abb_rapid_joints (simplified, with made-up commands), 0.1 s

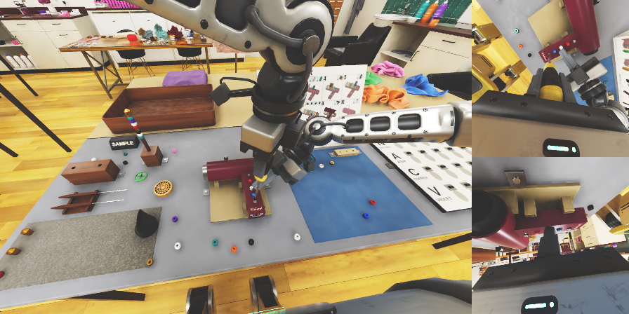R joints 93 56 -117 112 -49 44 103, 355 -106 74, -18 69 -70, -97 -25 0, 0. L joints 129 -5 -109 97 -50 68 136, 312 -93 214, 0 0 -100, 75 -66 0, 29. Torso joints 385. Base. Head -8 47. Camera 118 -11 455, 68 -9 -73, -13 -99 0
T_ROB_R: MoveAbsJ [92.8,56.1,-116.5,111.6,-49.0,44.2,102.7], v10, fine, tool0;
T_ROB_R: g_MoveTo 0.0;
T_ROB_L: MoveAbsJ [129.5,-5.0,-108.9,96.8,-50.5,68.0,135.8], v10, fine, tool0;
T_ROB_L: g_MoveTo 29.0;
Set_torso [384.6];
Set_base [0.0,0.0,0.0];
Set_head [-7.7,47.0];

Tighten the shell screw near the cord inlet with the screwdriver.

T_ROB_R: MoveAbsJ [92.6,55.8,-116.8,111.4,-49.2,44.2,102.8], v30, fine, tool0;
T_ROB_L: MoveAbsJ [129.5,-5.7,-110.3,97.5,-50.4,66.1,135.4], v60, fine, tool0;
T_ROB_L: g_MoveTo 19.5;
Set_base [-0.1,0.0,0.0];
